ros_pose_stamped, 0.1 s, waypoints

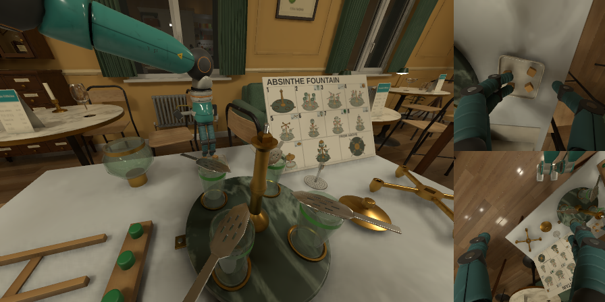R 350 -266 459, 0 0 -100, 0 100 0, 126, tips 0 -75 146, 12 74 147, -12 74 147. L 557 287 64, 0 0 -100, 71 70 0, 64, tips 0 47 146, 12 -34 147, -12 -35 147. Base. Head 25 30. Camera 189 38 300, 79 37 -50, 42 -91 0
right_pose: {position: {x: 0.3501, y: -0.2656, z: 0.4591}, orientation: {x: 0.000, y: 1.000, z: -0.002, w: 0.000}}
right_gripper: {position: 0.1261}
right_thumb: {thumb_x: 0.0000, thumb_y: -0.0749, thumb_z: 0.1456}
right_index: {index_x: 0.0115, index_y: 0.0736, index_z: 0.1467}
right_middle: {middle_x: -0.0115, middle_y: 0.0736, middle_z: 0.1467}
left_pose: {position: {x: 0.5572, y: 0.2874, z: 0.0637}, orientation: {x: -0.386, y: -0.923, z: 0.001, w: 0.001}}
left_gripper: {position: 0.0638}
left_thumb: {thumb_x: 0.0000, thumb_y: 0.0466, thumb_z: 0.1458}
left_index: {index_x: 0.0115, index_y: -0.0339, index_z: 0.1466}
left_middle: {middle_x: -0.0115, middle_y: -0.0346, middle_z: 0.1466}
base: {forward: 0.0000, left: 0.0000, turn_left: 0.000}
head: {pan: 0.436, tilt: 0.523}

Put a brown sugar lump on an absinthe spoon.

right_pose: {position: {x: 0.3496, y: -0.2655, z: 0.4587}, orientation: {x: 0.000, y: 1.000, z: -0.002, w: 0.000}}
left_pose: {position: {x: 0.5596, y: 0.2913, z: 0.0513}, orientation: {x: -0.389, y: -0.921, z: 0.000, w: 0.000}}
left_gripper: {position: 0.0454}
left_thumb: {thumb_x: 0.0000, thumb_y: 0.0333, thumb_z: 0.1458}
left_index: {index_x: 0.0115, index_y: -0.0258, index_z: 0.1465}
left_middle: {middle_x: -0.0115, middle_y: -0.0264, middle_z: 0.1466}
base: {forward: -0.0001, left: -0.0001, turn_left: -0.001}
head: {pan: 0.433, tilt: 0.522}
